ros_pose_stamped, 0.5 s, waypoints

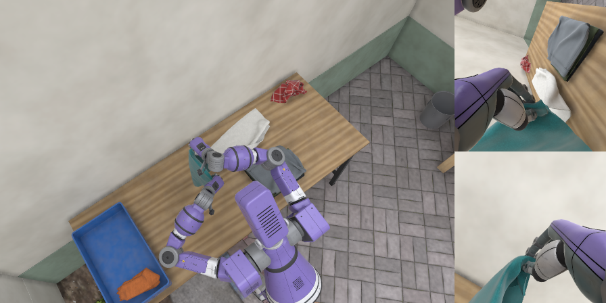R 643 27 477, 42 2 -91, 91 1 42, 0, tips 17 44 123, 22 59 127, 3 55 126, -13 49 122. L 498 33 322, 58 -1 -81, -2 100 -3, 0, tips 16 -46 121, 23 -59 126, 4 -56 124, -12 -52 122. Base. Camera -87 275 1983, 37 -22 -90, -59 -80 -5
right_pose: {position: {x: 0.6427, y: 0.0270, z: 0.4770}, orientation: {x: 0.685, y: 0.696, z: 0.158, w: 0.149}}
right_gripper: {position: 0.0000}
right_thumb: {thumb_x: 0.0168, thumb_y: 0.0436, thumb_z: 0.1226}
right_index: {index_x: 0.0220, index_y: 0.0587, index_z: 0.1267}
right_middle: {middle_x: 0.0028, middle_y: 0.0549, middle_z: 0.1257}
right_ring: {ring_x: -0.0126, ring_y: 0.0488, ring_z: 0.1216}
left_pose: {position: {x: 0.4981, y: 0.0331, z: 0.3223}, orientation: {x: -0.017, y: 0.952, z: -0.012, w: 0.305}}
left_gripper: {position: 0.0000}
left_thumb: {thumb_x: 0.0164, thumb_y: -0.0460, thumb_z: 0.1213}
left_index: {index_x: 0.0235, index_y: -0.0592, index_z: 0.1261}
left_middle: {middle_x: 0.0043, middle_y: -0.0561, middle_z: 0.1243}
left_ring: {ring_x: -0.0123, ring_y: -0.0516, ring_z: 0.1216}
base: {forward: 0.0000, left: 0.0000, turn_left: 0.000}

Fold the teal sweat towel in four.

right_pose: {position: {x: 0.6379, y: 0.0128, z: 0.4746}, orientation: {x: 0.579, y: 0.786, z: 0.153, w: 0.153}}
right_thumb: {thumb_x: 0.0207, thumb_y: 0.0769, thumb_z: 0.1026}
right_index: {index_x: 0.0187, index_y: 0.0314, index_z: 0.1138}
right_middle: {middle_x: 0.0046, middle_y: 0.0426, middle_z: 0.1189}
right_ring: {ring_x: -0.0126, ring_y: 0.0492, ring_z: 0.1216}
left_pose: {position: {x: 0.4656, y: 0.0226, z: 0.3534}, orientation: {x: -0.024, y: 0.964, z: -0.020, w: 0.264}}
left_thumb: {thumb_x: 0.0199, thumb_y: -0.0745, thumb_z: 0.1038}
left_index: {index_x: 0.0191, index_y: -0.0333, index_z: 0.1139}
left_middle: {middle_x: 0.0047, middle_y: -0.0469, middle_z: 0.1198}
left_ring: {ring_x: -0.0123, ring_y: -0.0524, ring_z: 0.1216}
base: {forward: 0.0000, left: 0.0002, turn_left: 0.000}
